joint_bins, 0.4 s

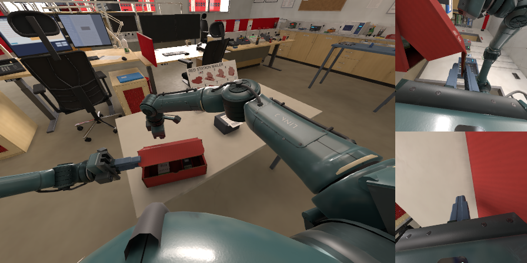R joints 89 -1 -109 57 87 -67 -28, 588 20 100, 25 -2 -97, -97 3 -25, 0. L joints 90 52 -132 99 -152 -56 122, 403 97 180, -4 -100 0, -11 0 99, 16. Torso joints 416. Base. Head -16 43. Camera 109 -23 549, 70 -20 -68, -27 -96 0

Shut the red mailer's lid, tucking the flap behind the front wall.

118 122 129 116 128 129 123 0 155 149 114 134 115 115 159 37 128 128 128 128 128 128
